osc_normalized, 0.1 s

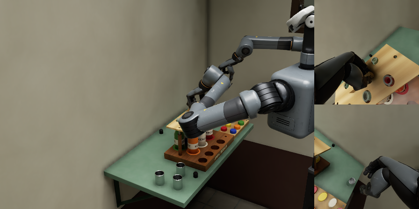R 614 -176 264, 0 0 -100, 96 29 0, 32, tips 17 23 123, 26 71 125, 6 71 124, -13 40 66. L 535 125 209, -9 4 -99, -96 -27 8, 8, tips 17 -35 122, 25 -59 125, 6 -59 124, -14 -43 56. Base. Camera -596 1237 960, 73 -55 -41, -62 -78 -5

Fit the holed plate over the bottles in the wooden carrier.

[0.000, 0.000, 0.000, 0.000, 0.000, 0.000, 0.33, 0.000, 0.000, 0.000, 0.000, 0.000, 0.000, 0.000, 0.000, 0.000, 0.000, 0.000, 0.000, 0.000, 0.000, -0.013, 0.000, 0.000, 0.000, 1.00, 0.000, 0.000, 0.000, 0.000, 0.000, 0.000, 0.000, 0.000, 0.000, 0.000, 0.000, 0.000, 0.000, 0.000, 0.000]
